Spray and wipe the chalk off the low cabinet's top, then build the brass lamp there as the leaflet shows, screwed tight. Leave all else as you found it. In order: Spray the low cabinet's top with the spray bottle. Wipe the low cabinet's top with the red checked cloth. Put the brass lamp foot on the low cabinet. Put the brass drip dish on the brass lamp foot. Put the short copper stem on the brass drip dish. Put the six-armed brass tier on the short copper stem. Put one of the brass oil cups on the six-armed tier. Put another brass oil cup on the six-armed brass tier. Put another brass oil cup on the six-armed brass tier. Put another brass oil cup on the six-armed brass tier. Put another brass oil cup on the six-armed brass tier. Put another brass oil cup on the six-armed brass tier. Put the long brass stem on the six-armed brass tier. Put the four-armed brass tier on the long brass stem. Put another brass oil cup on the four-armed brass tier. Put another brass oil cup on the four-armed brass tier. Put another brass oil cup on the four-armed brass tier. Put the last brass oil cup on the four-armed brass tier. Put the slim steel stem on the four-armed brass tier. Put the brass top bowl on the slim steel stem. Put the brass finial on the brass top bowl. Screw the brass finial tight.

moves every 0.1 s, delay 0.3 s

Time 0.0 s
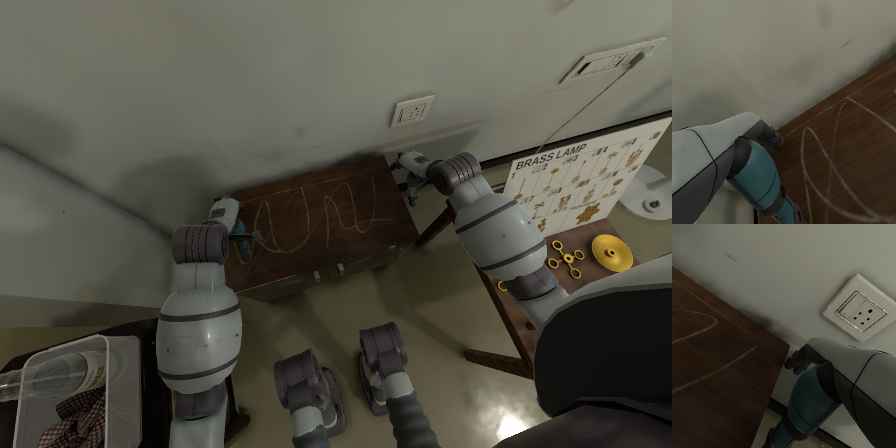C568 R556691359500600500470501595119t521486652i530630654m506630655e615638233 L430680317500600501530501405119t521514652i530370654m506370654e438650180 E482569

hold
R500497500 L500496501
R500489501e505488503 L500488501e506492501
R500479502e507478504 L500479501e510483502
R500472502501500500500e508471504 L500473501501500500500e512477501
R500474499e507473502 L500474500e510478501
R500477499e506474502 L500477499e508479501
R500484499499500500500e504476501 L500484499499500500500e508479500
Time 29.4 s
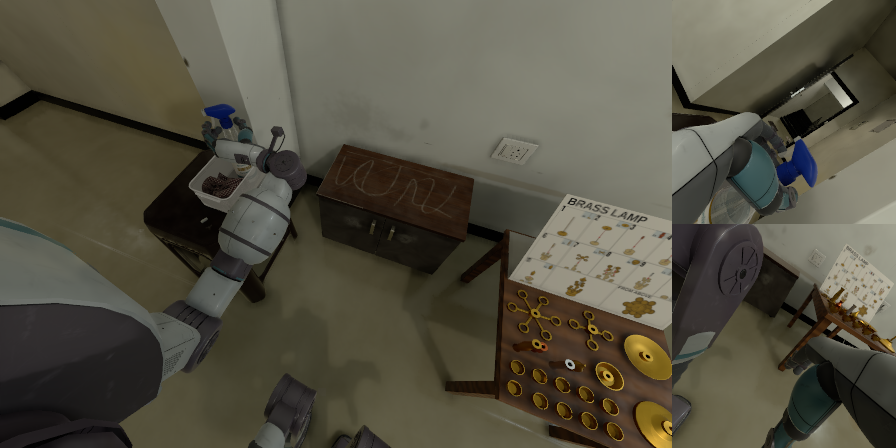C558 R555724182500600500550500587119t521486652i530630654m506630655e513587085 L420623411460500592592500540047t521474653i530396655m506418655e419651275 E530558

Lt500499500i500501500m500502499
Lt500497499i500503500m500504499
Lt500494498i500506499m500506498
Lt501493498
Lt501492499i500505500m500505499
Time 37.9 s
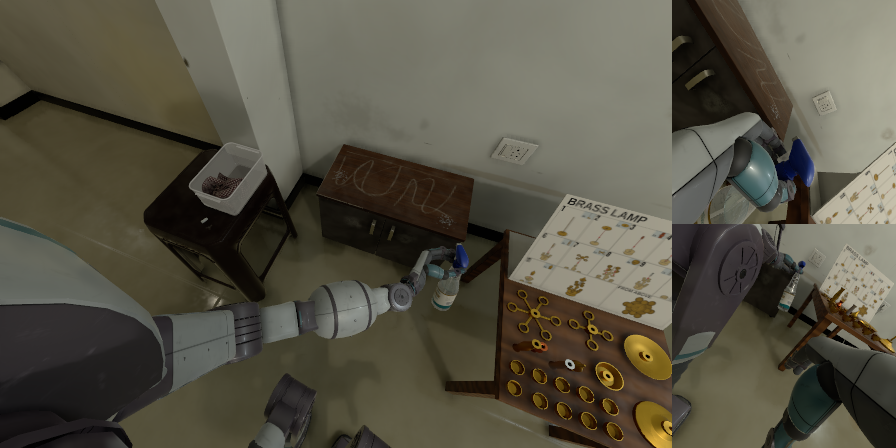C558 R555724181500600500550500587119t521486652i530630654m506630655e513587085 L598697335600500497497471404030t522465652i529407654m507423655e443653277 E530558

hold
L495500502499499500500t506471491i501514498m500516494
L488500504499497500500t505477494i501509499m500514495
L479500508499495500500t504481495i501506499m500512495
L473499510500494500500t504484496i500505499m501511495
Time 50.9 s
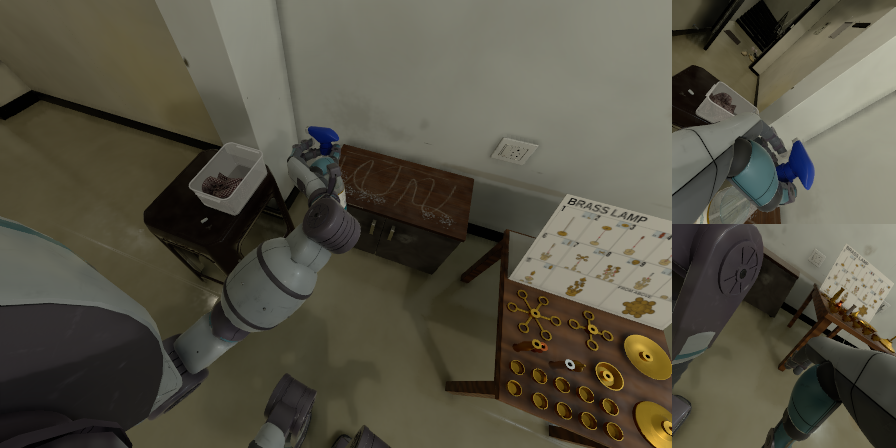C558 R555724181500600500550500587119t521486652i530630654m506630655e513587085 L490612377537516592592483466035t522469653i529402654m506426655e416653258 E530558

L451478525503482504500e504496525
L451480526503482504500e504496525
L451481526504481504500t502486497i500507500m500509496e503495526
L450484526504481504500e500494526
L449486527504482504500e498493526
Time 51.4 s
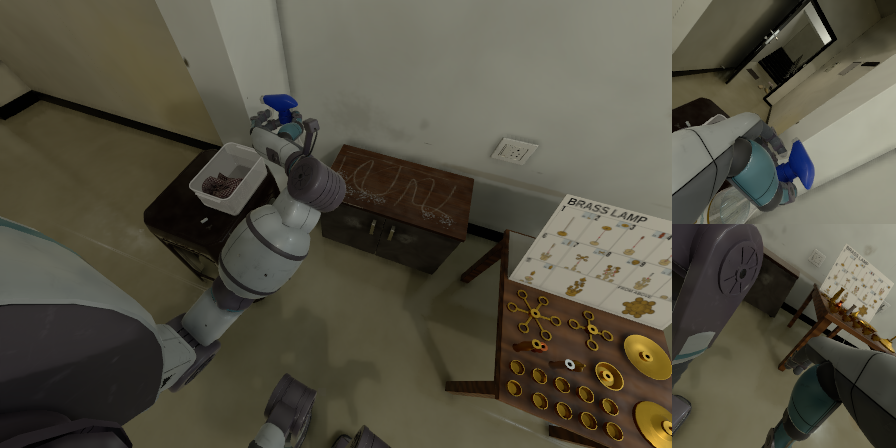C558 R555724181500600500550500587119t521486652i530630654m506630655e513587085 L465600389509514599599490493035t522469653i529402654m506426655e419652269 E530558

L450488527504482505500e497492526
L451489526504482505500e497491526
L453490525504483505500e496490525
L461493521504486504500e497492521
L472495515503490503500e498494515
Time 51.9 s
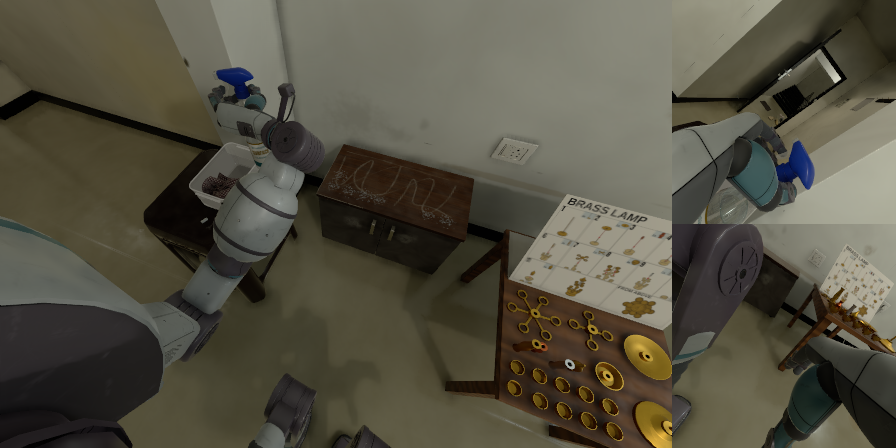C558 R555724181500600500550500587119t521486652i530630654m506630655e513587085 L439593402478507597597496522035t522469653i529401655m505426655e418649281 E530558

L486497507501495501500e499497508
L495497502
hold
hold
hold
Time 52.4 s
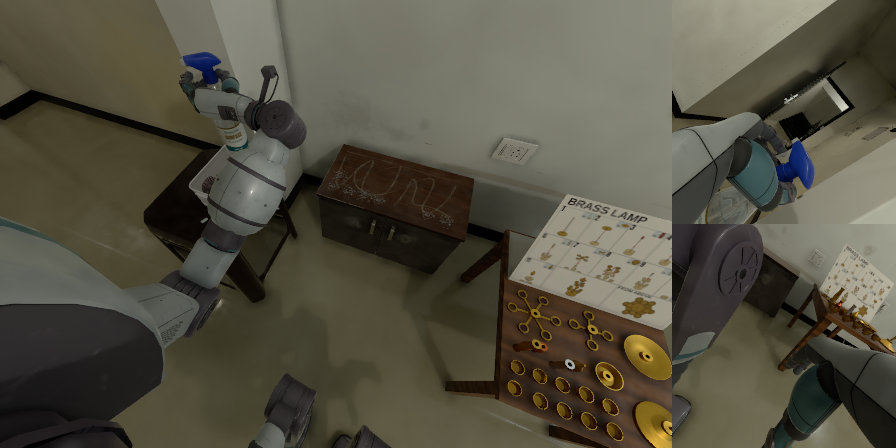C558 R555724181500600500550500587119t521486652i530630654m506630655e513587085 L421590411458500591591501542035t522469653i529401655m505426655e417645290 E530558

hold
L500499499501500500500
hold
L499502498
L496509494502501501500
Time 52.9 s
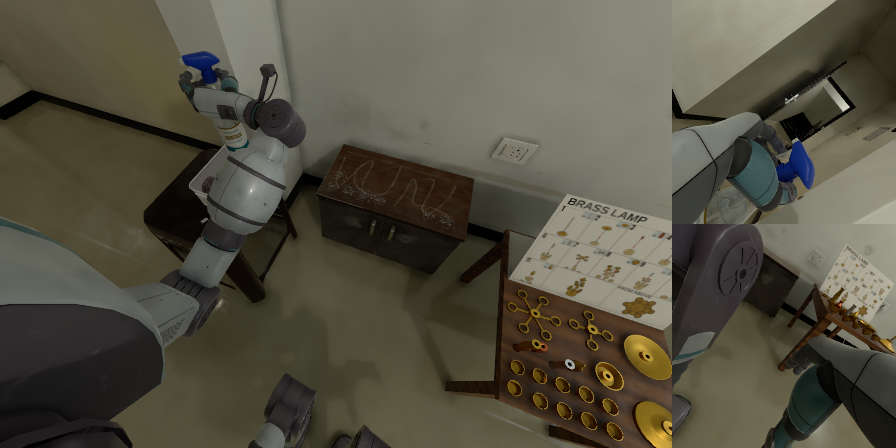C558 R555724181500600500550500587119t521486652i530630654m506630655e513587085 L421590411458501591591500542035t522469653i529401655m505426655e417645291 E530558

L494520491503501503500
L494531490503501503500t501486497i500509499
L497538493502501502500e490505478
L499543496e494505481
L499543499e498504486
